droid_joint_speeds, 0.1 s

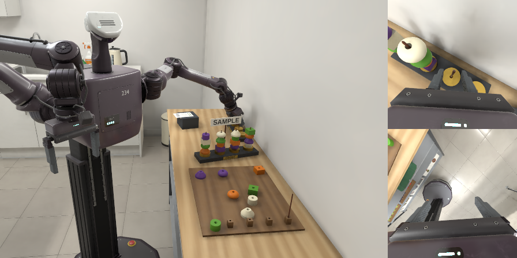R joints 9 137 19 129 -74 53 141, 331 -294 318, 0 0 -100, 0 -100 0, 110. L joints 76 119 -98 83 -42 -12 -54, 209 820 79, 19 54 -82, 95 -33 0, 43. Torso joints 730. Base. Camera 994 -640 702, -57 73 -38, 78 62 3

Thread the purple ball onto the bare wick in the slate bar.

[0.01, -0.01, -0.01, 0.00, -0.01, 0.00, -0.01, 0.00, 0.00, 0.02, 0.01, 0.03, 0.00, 0.00, 0.00, 0.46, 0.000, 0.000, 0.000, 0.00]
